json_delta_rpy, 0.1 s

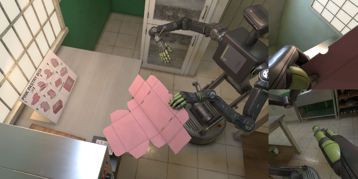R 289 -361 937, -63 52 -58, 60 80 5, 30, tips 56 104 74, 27 144 97, 4 153 102, -18 145 97, -40 124 85. L 643 88 1110, 84 -10 -53, -50 23 -83, 0, tips 15 -42 124, 20 -55 125, 4 -54 125, -12 -51 121, -28 -52 109. Base. Camera 1138 465 2075, -30 -48 -83, -88 48 4

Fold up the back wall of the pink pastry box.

{"base": {"forward": 15.1, "left": 13.7, "turn_left": -3.3}}
